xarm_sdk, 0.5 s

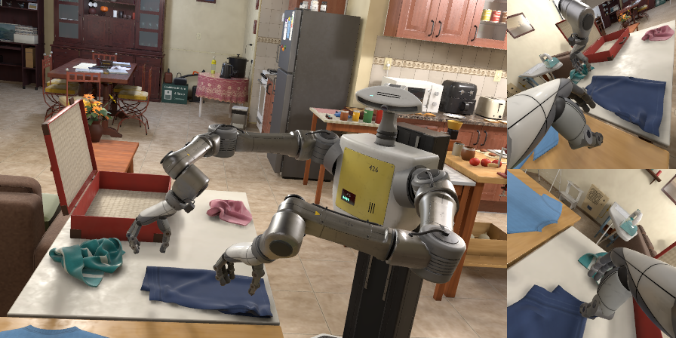R 794 -169 112, 0 0 -100, 88 -48 0, 56, tips 13 15 134, 25 87 135, 7 87 135, -11 88 131. L 697 154 151, -13 -15 -98, -36 93 -10, 52, tips 13 -17 134, 25 -85 136, 7 -85 136, -12 -86 132. Base. Camera 1338 996 762, -58 -76 -29, -81 57 11
right.set_servo_cartesian([794.1, -169.0, 111.7, 180.0, 0.0, 61.1])
right.set_gripper_position(460)
right.move_thumb(12.7, 14.6, 133.8)
right.move_index(25.0, 86.6, 135.2)
right.move_middle(6.5, 87.3, 135.1)
right.move_ring(-11.4, 87.8, 131.4)
left.set_servo_cartesian([697.3, 154.3, 151.0, -174.5, -10.0, -159.9])
left.set_gripper_position(428)
left.move_thumb(13.0, -16.8, 134.3)
left.move_index(25.0, -85.2, 135.5)
left.move_middle(6.7, -85.3, 135.7)
left.move_ring(-11.5, -85.6, 131.5)
base.move(0.0, 0.0, 0.0)

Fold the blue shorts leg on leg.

right.set_servo_cartesian([802.4, -130.6, 94.3, 178.7, 3.1, 62.9])
right.set_gripper_position(394)
right.move_thumb(12.9, 17.9, 133.9)
right.move_index(25.0, 82.8, 135.2)
right.move_middle(6.5, 83.5, 135.1)
right.move_ring(-11.4, 84.1, 131.4)
left.set_gripper_position(431)
left.move_thumb(12.6, -16.7, 134.3)
left.move_index(25.0, -85.4, 135.5)
left.move_middle(6.7, -85.4, 135.6)
left.move_ring(-11.5, -85.8, 131.5)
base.move(-0.1, 0.0, 0.0)
